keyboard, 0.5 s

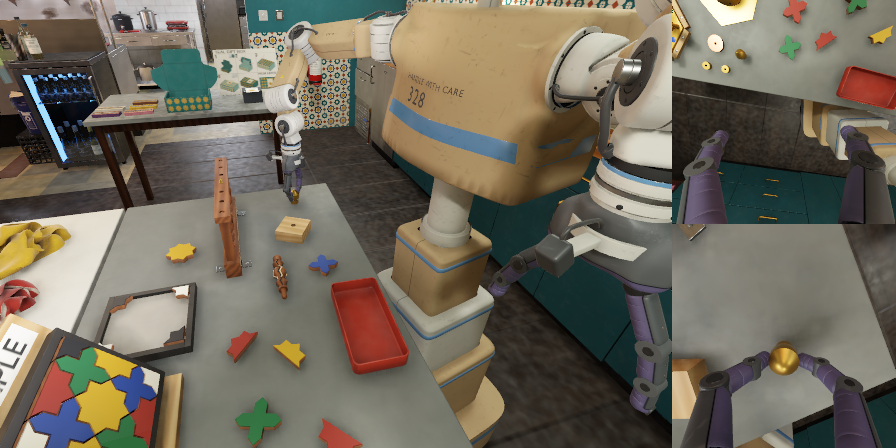R -136 558 1008, -1 100 0, 31 0 95, 27, tips 0 -22 145, 0 22 146. L 221 277 223, 0 100 0, -47 0 88, 126, tips 0 75 146, 0 -74 147. Base. Camera 599, 0 56 83, 100 0 0

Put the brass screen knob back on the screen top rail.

R> a36 r73 s42 q13 x15
